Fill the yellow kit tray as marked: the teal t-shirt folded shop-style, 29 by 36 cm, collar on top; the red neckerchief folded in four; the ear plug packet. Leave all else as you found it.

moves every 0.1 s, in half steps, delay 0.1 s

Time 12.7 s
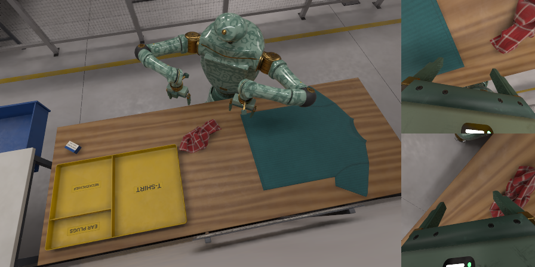C565 R462746423500600500593500462110e413701475 L549740396500600500407500537110e620697392

hold
B497501502
B491504509
R503498502 L503498502 B482508517
R505496504 B472512525
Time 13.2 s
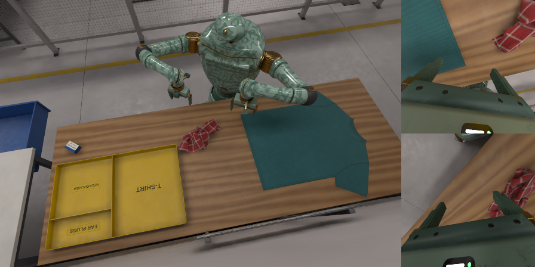C565 R467747423501600500594500465110e417701474 L555740399500600500406500535110e627697397

B464516533
B457519540
B451521545
B446522549
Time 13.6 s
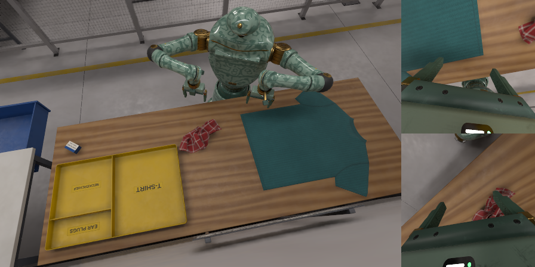C565 R493747429500600500597500476110e437701474 L583740415500600500403500524110e654697422

B442523553
B439524555
B438525556
B440525555
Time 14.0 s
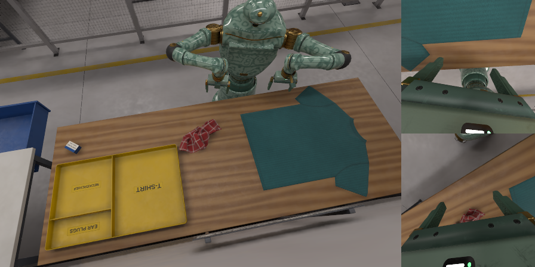C565 R527746442500600500600500493110e464701477 L618740443500600500400500507110e687697462

B442524553
B446522550
B451520545
B457518539
